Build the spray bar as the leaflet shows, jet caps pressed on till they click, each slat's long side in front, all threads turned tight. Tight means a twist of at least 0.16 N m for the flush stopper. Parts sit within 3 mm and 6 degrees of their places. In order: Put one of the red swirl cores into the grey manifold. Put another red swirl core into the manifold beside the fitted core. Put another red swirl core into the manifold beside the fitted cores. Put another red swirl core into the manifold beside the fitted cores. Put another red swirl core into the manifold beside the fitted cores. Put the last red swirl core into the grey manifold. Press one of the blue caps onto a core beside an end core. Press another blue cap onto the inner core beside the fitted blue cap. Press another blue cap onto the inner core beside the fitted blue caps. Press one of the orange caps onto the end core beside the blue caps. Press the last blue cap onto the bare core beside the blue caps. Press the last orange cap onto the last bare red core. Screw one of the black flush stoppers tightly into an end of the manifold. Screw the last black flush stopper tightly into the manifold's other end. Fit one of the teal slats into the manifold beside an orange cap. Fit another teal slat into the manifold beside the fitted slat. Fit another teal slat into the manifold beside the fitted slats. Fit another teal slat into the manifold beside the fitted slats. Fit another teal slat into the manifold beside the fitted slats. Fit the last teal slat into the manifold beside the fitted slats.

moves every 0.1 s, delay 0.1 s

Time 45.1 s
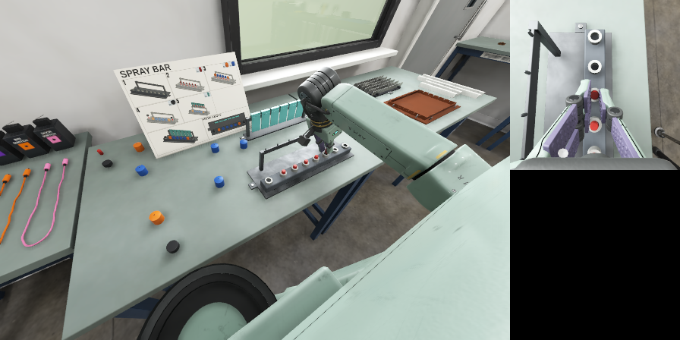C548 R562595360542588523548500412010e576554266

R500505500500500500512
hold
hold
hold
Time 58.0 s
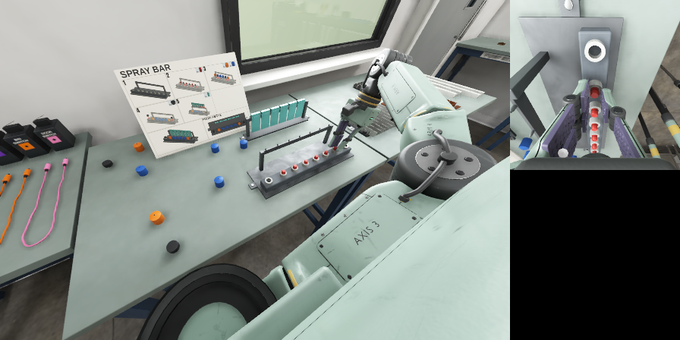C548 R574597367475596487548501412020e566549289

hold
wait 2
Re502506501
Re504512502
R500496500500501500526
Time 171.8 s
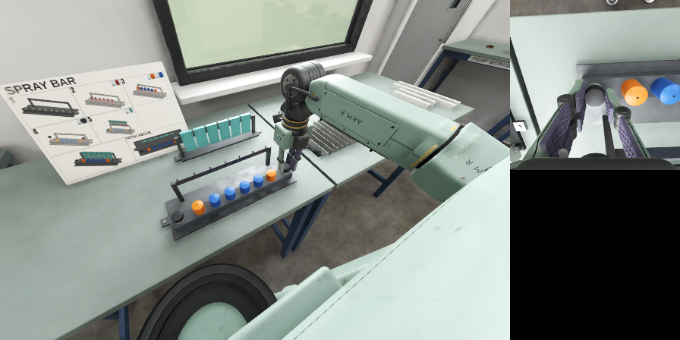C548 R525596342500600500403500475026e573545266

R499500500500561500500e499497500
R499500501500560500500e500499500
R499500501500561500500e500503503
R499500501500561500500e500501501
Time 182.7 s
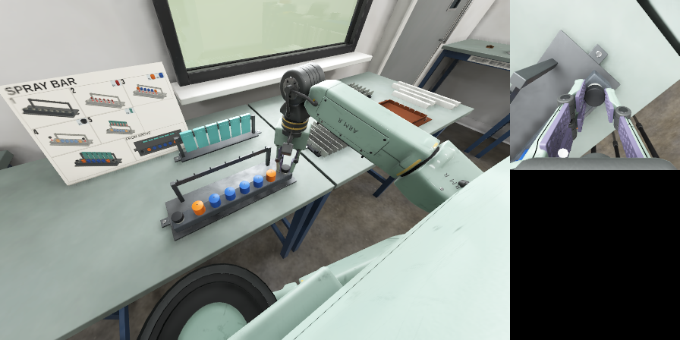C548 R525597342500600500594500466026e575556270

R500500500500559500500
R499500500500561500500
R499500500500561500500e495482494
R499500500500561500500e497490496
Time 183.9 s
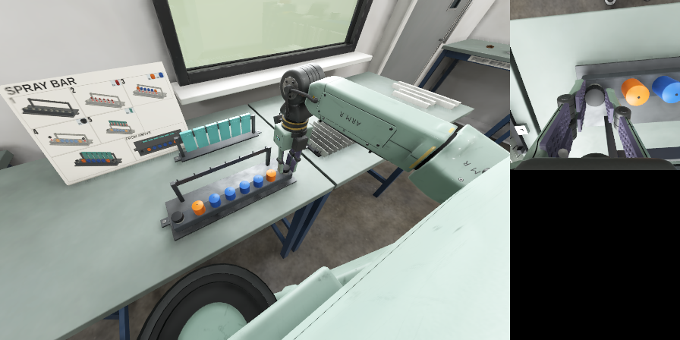C548 R525598342500600500405500470026e573545266

R499500501500563500500e501503501
R499500501500563500500e499498501
R499500501500561500500e500500500
R499500501500562500500e501502501
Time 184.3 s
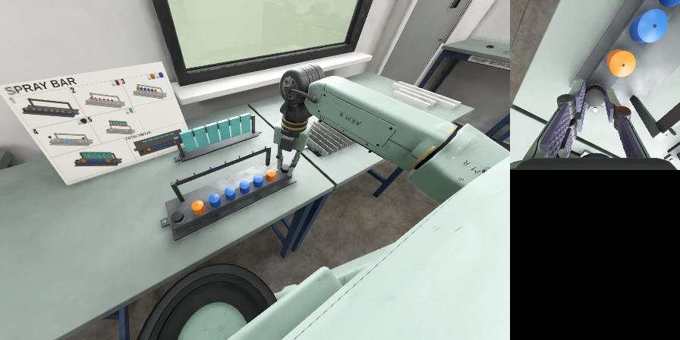C548 R525598342500600500423500564026e573544266

R499500501500561500500e500500501
R499500501500562500500e501503502
R499500501500562500500e499498500
R499500501500557500500e501503501
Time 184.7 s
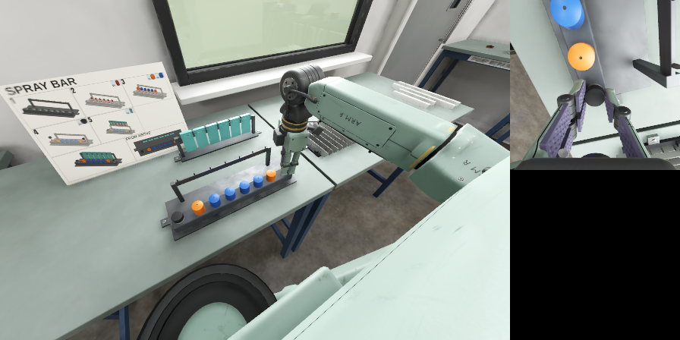C548 R525598342500600500488500599026e573545266

R499500500500537500500e502506502
R499500500500514500500
R499500500500503500500
hold
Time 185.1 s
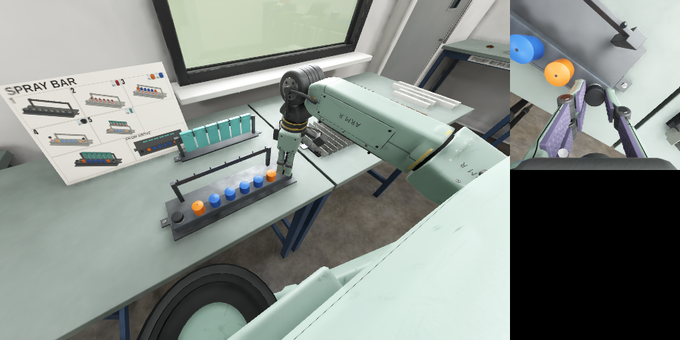C548 R525598342500600500542500591026e573546267

hold
R499500500500499500511
hold
hold
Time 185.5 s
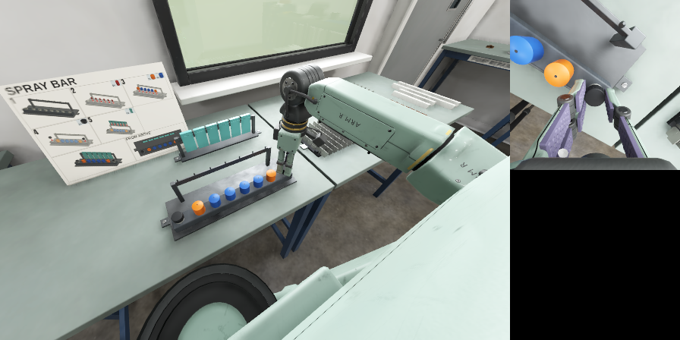C548 R525598342500600500542500591026e573546267

hold
R501500500500496500500
R500500500500476500500
R500500500500454500500
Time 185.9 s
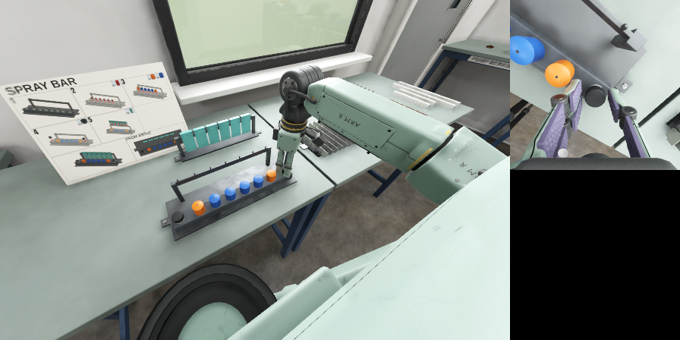C548 R525598342500600500537500593037e574548267

R500500500500441500500
R500500500500439500500e503515505
R500500500500438500500e501508503
R500500500500438500500e500500500
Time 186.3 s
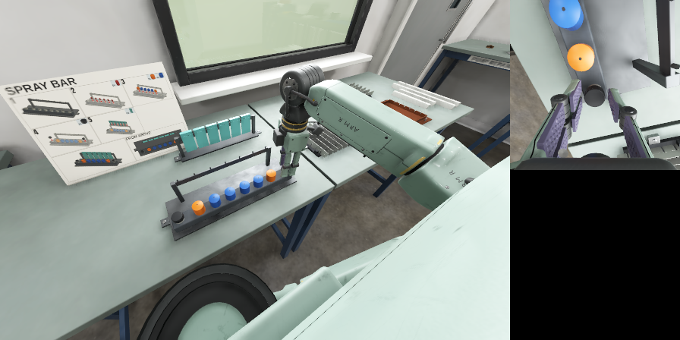C548 R525598342500600500468500595037e575553269

R500500500500438500500e500499500
R500500500500438500500e500497499
R500500499500439500500e500500500
R501500499500438500500e501504500
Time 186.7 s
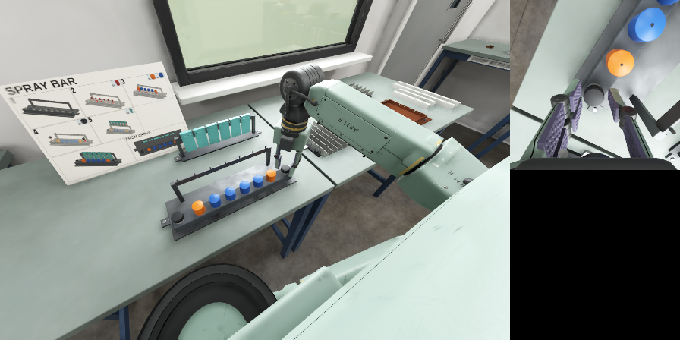C548 R525598342500600500407500536037e575553269

R501500500500439500500e500501500
R500500501500439500500e500500500
R500500500500438500500e500498499
R500500500500439500500e500501501
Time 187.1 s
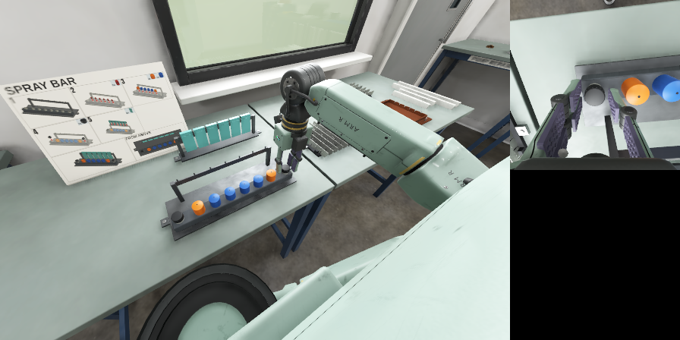C548 R525598342500600500413500451037e575553269

R500500500500438500500e500498499
R500500500500439500500e501504501
R500500500500438500500e500499499
R500500500500439500500e500502501
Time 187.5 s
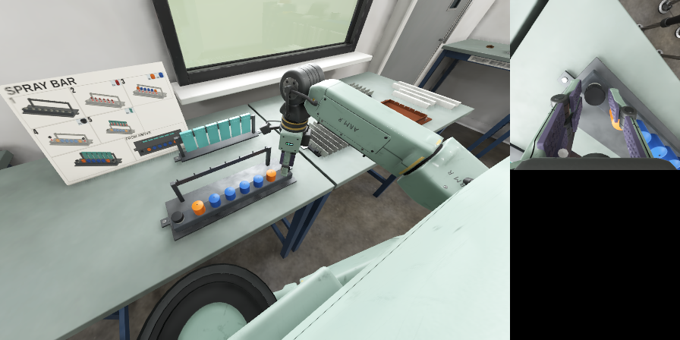C548 R525598342500600500491500400037e575554269

R500500500500438500500e499496499
R500500501500438500500e500501501
R500500501500438500500e499495499
R500500500500442500478
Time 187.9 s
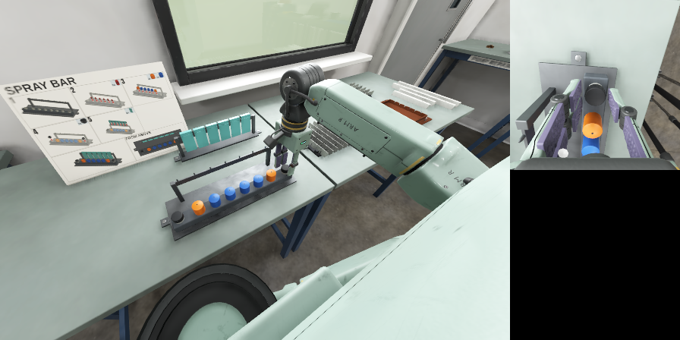C548 R525598342500600500563500423037e575553269

R501500500500463500500e501504501
R500501500500484500500
R500500500
hold
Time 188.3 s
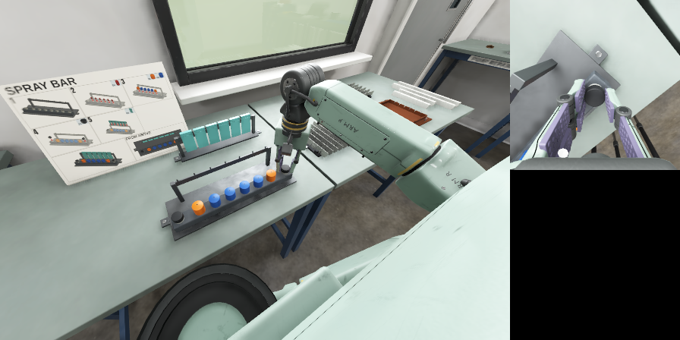C548 R525598342500600500595500468027e575555269

hold
hold
hold
R499500500500524500500
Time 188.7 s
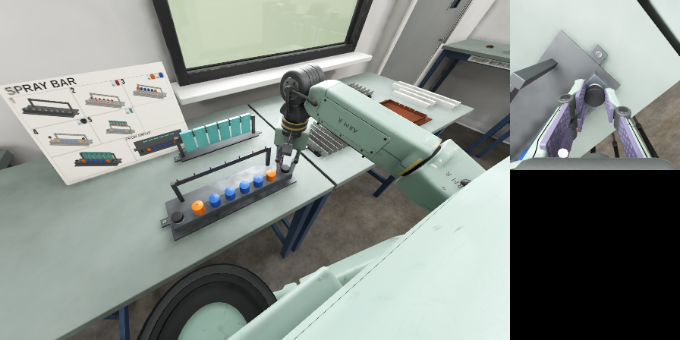C548 R525598342500600500595500468026e575555269

R499500500500547500500
R499500500500558500500e495477492
R499500500500561500500
R499500500500561500500e495482494
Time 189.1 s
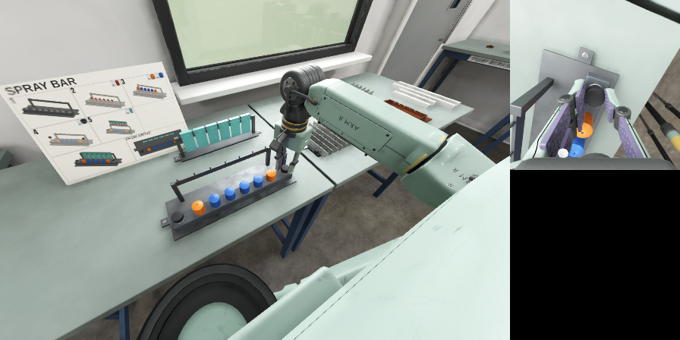C548 R525598342500600500566500425026e574549268

R499500500500560500500e498492497
R499500500500560500500e501502500
R498500500500560500500e500500500
R498500500500560500500e501502500
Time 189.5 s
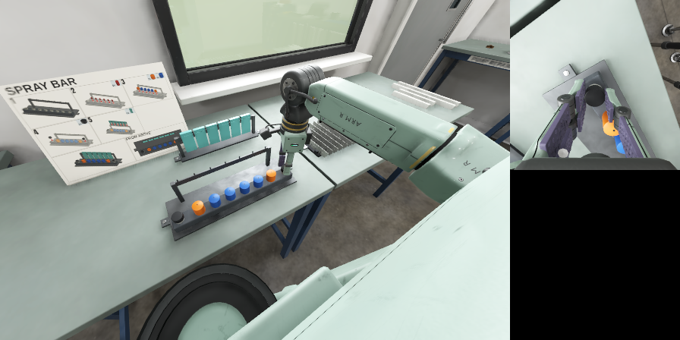C548 R525598342500600500487500401026e573545266

R498500500500559500500e499497499
R498500500500560500500e500501501
R499500500500560500500e500499500
R499500501500560500500e502504501
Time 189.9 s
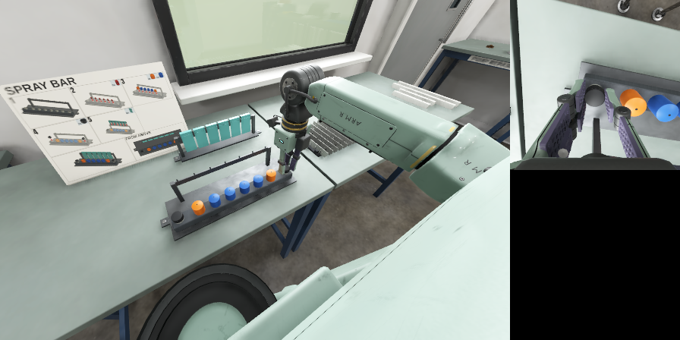C548 R525598342500600500417500444026e573545266

R499500501500561500500e499498500
R499500501500559500500e500502501
R499500501501560500500e499496498
R499500501500559500500e501501501
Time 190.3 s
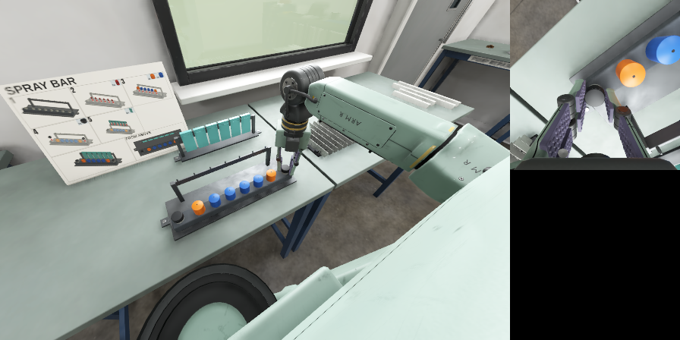C548 R525598342500600500403500525026e573545266

R499500501500557500500e499498501
R499500501500544500500e500502501
R499500501500530500500e502506502
R499500500500522500500
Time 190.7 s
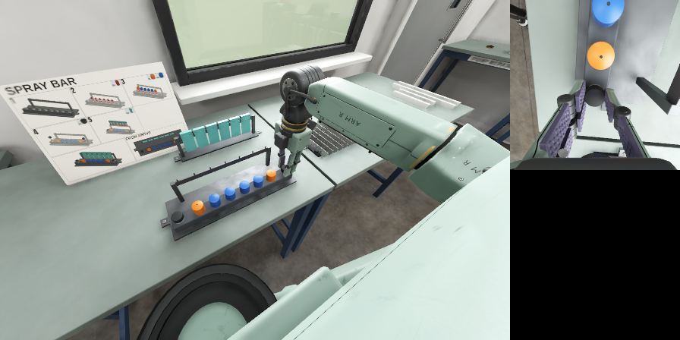C548 R525598342500600500451500587026e573546266

R499500500500519500500
R499500500500515500500
R500500500500498500500
hold
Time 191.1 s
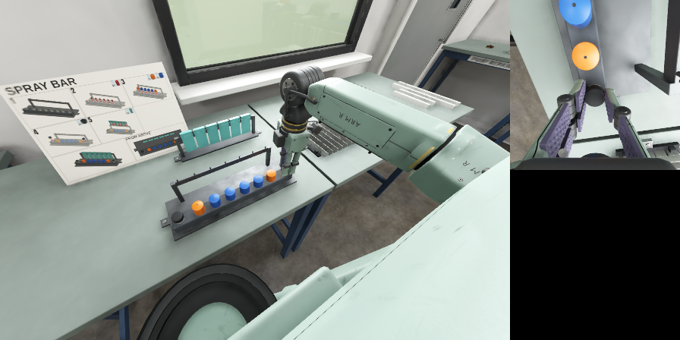C548 R525598342500600500470500596026e573545266

hold
hold
hold
R500500500500499500511
hold
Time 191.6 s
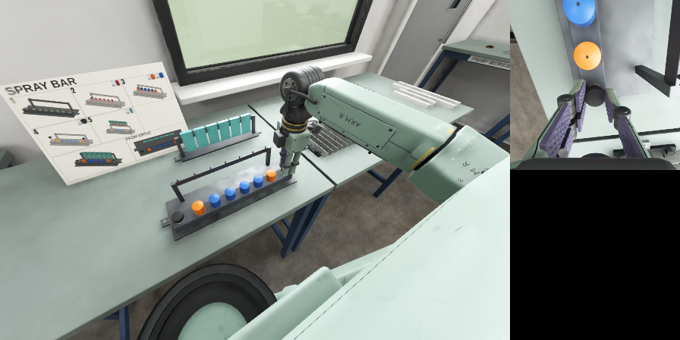C548 R525598342500600500465500594026e573545266

hold
hold
R500499500500499500491
R499487500500497500500
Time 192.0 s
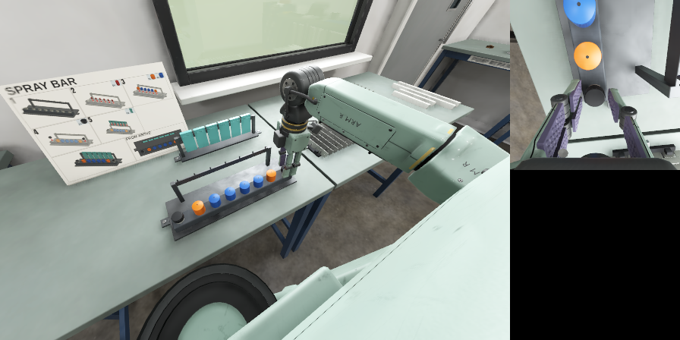C548 R525598342500600500465500594037e573545266

R498474501500492500500
R491464503500478500500
R483462506500463500500
R472466510500454500500
